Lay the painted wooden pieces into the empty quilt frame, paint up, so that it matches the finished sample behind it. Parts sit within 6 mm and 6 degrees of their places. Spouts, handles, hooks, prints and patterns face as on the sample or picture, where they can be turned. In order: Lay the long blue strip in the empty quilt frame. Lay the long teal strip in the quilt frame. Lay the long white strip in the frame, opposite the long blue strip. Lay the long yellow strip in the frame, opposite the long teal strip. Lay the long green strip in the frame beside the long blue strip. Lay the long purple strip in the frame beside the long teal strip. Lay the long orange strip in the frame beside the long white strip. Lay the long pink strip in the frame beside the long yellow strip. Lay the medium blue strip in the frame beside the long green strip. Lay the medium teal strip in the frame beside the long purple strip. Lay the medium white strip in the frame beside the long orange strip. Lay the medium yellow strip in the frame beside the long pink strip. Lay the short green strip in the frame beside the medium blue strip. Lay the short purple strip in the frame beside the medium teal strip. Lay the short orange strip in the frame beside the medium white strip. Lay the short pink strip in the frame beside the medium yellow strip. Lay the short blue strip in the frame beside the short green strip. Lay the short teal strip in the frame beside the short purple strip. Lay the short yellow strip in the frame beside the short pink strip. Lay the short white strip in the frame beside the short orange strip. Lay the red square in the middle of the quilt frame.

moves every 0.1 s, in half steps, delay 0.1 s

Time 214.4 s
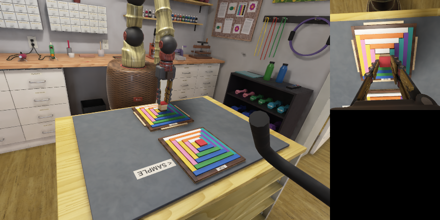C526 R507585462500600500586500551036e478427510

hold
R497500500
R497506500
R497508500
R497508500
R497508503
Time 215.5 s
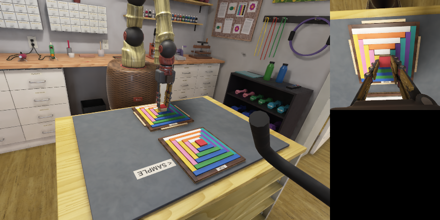C526 R507590462500600500586500551036e479429507

R499508501
R499508501
R496508502
R496508502
R497506500
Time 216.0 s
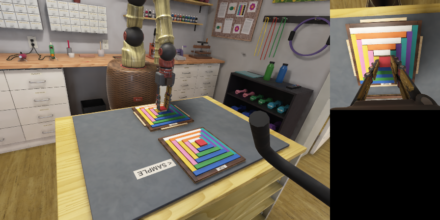C526 R507593462500600500586500551036e481431505

R499504501
hold
hold
R499498501500500500538
R499496501
hold
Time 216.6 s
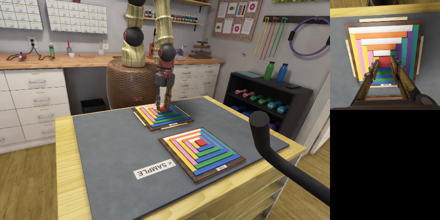C526 R507594462500600500586500551036e481432505

hold
R497494500
R497492500
R497486500
R497474503
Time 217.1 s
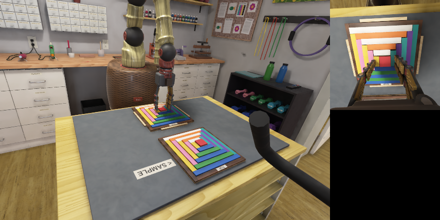C526 R507593462500600500586500551066e481432505

R492450509
R488426519
R478400535
R470386549
R464392556
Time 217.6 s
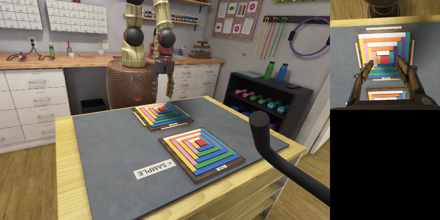C526 R504576467500600499586500551075e474422517

R465410555
R476440540
R485466525
R492486509
hold
